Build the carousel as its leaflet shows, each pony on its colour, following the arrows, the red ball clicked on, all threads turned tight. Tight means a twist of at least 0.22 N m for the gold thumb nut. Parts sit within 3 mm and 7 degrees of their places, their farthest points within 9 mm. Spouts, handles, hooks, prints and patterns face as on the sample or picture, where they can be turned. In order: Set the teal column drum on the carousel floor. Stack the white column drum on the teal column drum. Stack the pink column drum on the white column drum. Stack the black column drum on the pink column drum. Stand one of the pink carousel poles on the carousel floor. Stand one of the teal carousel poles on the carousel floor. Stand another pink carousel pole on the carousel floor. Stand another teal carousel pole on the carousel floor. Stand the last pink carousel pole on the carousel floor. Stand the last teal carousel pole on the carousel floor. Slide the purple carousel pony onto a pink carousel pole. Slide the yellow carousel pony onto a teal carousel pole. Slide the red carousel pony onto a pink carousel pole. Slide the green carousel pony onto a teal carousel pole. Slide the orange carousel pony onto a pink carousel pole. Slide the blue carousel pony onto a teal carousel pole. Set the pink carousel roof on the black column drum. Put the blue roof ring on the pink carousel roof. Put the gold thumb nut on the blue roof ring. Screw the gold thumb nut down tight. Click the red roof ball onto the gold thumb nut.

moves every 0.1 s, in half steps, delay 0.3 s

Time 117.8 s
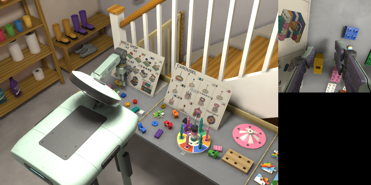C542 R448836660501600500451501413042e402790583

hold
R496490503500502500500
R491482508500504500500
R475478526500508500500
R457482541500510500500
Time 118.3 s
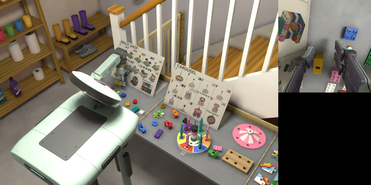C542 R448836660500600501451501413042e402790583

R449496551500512500500
R451512549500512502500
R466522533500510502500
R483522518
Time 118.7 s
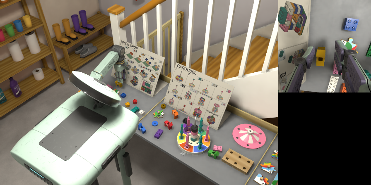C542 R440832667501600500445501416042e407788585

R495514507
R500506502
hold
hold
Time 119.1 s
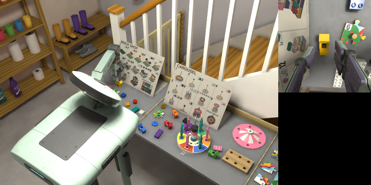C542 R435836672500600500441500419042e410790587

R498510500500502500500
R498524500
R498540500
R498548502500500500492
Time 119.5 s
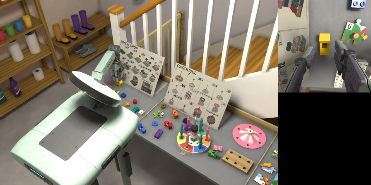C542 R435837672500600500441500419042e410790587

R498542502
R500528500
R500514498
hold
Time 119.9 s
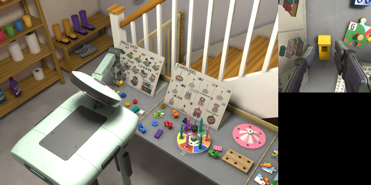C542 R435845673500600500441500420040e408795587

R500500500
R502500502500500500485
hold
R500500500
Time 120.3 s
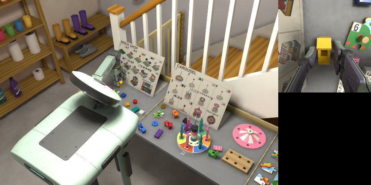C542 R435847672500600500441500419034e408796586

hold
hold
hold
hold
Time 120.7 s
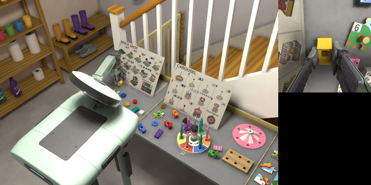C542 R435848672500600500441500419024e408796586

R500500500500500500490
hold
hold
hold
hold
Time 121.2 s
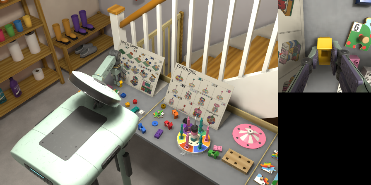C542 R435848672500600500441500419024e408796586

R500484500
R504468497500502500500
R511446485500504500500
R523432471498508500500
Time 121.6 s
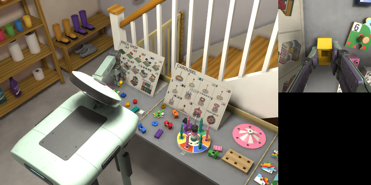C542 R435847672500600500441500419023e408795586

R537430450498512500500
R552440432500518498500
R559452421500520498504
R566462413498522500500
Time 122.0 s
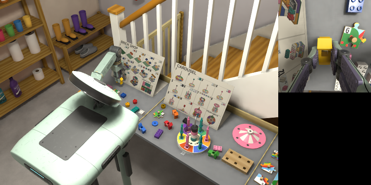C542 R440834667500600500436500423024e406789584

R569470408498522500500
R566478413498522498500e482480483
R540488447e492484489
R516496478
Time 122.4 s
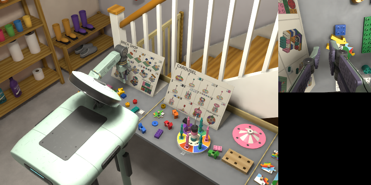C542 R454825647499600501424500435018e399784579

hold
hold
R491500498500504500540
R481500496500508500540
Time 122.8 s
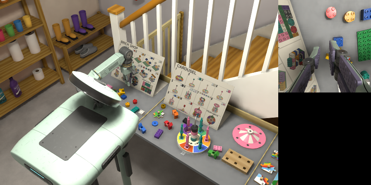C542 R458824642500600500422500437018e397782577

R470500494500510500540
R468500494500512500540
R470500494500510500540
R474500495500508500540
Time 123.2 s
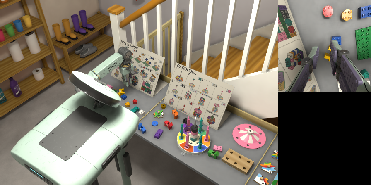C542 R454824641500600500419500441031e395782576

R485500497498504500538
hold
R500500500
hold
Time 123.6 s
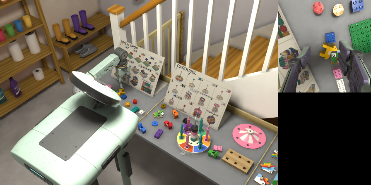C542 R449824640500600500416500446066e392783573

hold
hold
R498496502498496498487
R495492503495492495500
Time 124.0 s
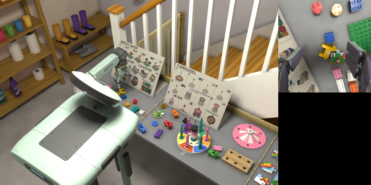C542 R449824640500600500416500446086e392783574

R491496506488486490500e504492501
R487504509483478487500e506490501
R484512511480474484500e505502505
R484516509480472482500
R486518509480470480500
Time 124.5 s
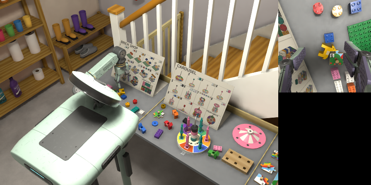C542 R448823641505600494420500440073e393781574

R487518509482472479500
R487518509483472477500
R486518509483472477500
R487520509485472477500
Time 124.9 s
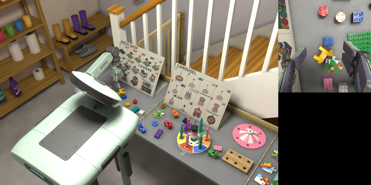C542 R444827643523595481436500423073e392787575

R487520509487470476500
R487518509487470474500
R488518511489472474500
R490520510491472473500
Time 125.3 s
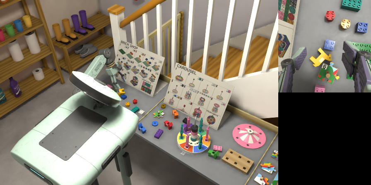C542 R442830645541588477451500413073e389794574

R487520509492472473500
R489520508492470473500
R490520510494470473500
R491520508496472472500
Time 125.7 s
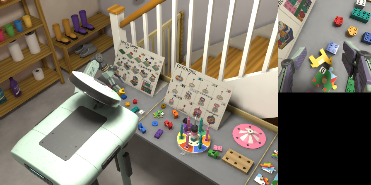C542 R440834647561577481470500404073e384803571

R493518506497476474500
R495520505498482482500
R497518505500490490500
R498512502501496496500
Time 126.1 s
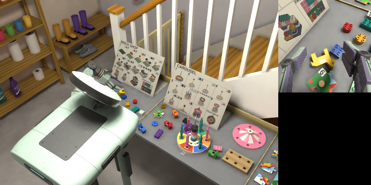C542 R438838649577563493491500400073e378814564

hold
hold
R500512500
R502524500
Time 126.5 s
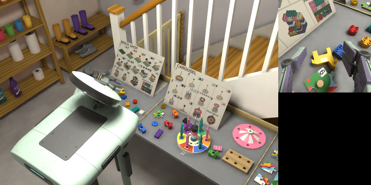C542 R437841650582557498497500400073e377818562

R502534500
R500534498
R500532498498500500500
R500526500
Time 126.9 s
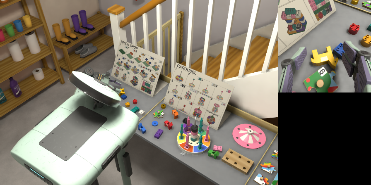C542 R437844650582557498497501400073e377820561

hold
hold
hold
R500500500500500500484
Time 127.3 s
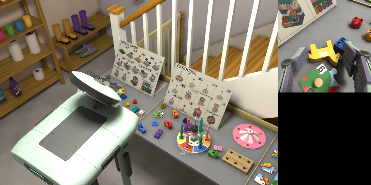C542 R437850649582557498497500400073e378823561

hold
hold
hold
hold
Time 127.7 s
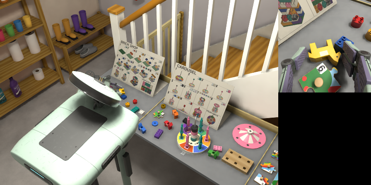C542 R437850649582557498497500400066e378823561

hold
hold
hold
hold
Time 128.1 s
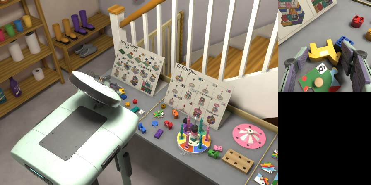C542 R437850649582557498497500400065e378823561

hold
R500488500
R500474500
R505464497501504504500e496468503
R513462491500508508500e500460508
R518470488499514515500e507456517
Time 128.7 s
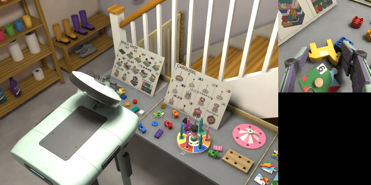C542 R437848650582557498497500400065e378822561

R522478485498518521500e515456523
R525486483499522525500e522460530
R527486482499524525500e524456528
R527488482499524527500e524456528
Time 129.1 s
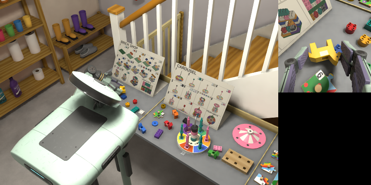C542 R441841647574567489487498401065e379813565

R525492483501522526500e526460527
R529490482503524526500
R527492482503524524500
R527490482505524524500
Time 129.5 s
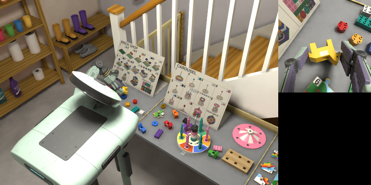C542 R446839643559578479473495404065e384804571

R525494483505524524500
R527494482507524525500
R529494482507524525500
R527494482509524525500
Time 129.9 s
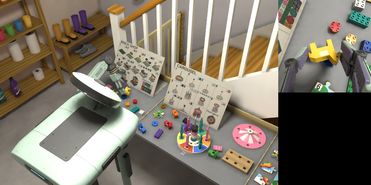C542 R452837639538588473455491411065e390797575

R527494484511524522500
R527494484511526522500
R527494484511526522500
R527494484513526522500
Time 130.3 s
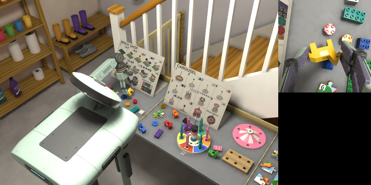C542 R458836636519595474444489418065e395790578

R527494484513524522500
R527496482514524520500
R527496484514526520500
R529496484516528519500
